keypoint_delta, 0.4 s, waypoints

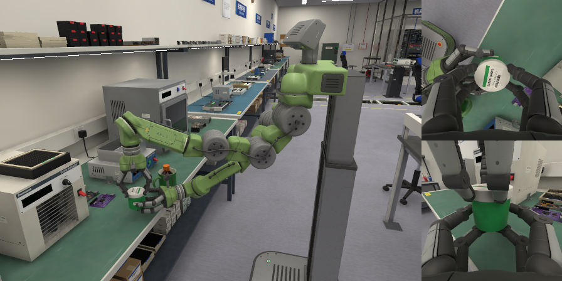R -280 570 931, -89 4 -45, -45 0 89, 57, tips 18 -37 147, 18 36 146, -18 6 140, -18 -7 140. L -281 513 929, 0 100 -1, -97 0 -25, 48, tips 19 33 146, 18 -31 146, -18 -31 146, -18 33 146. Camera 1451, 0 33 95, 100 1 0

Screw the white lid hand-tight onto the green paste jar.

R501498502508500487495500505t500492500i500508500m500514503r500486503 L500497501514501504486501495t499470489i505545479m505545479r505455481
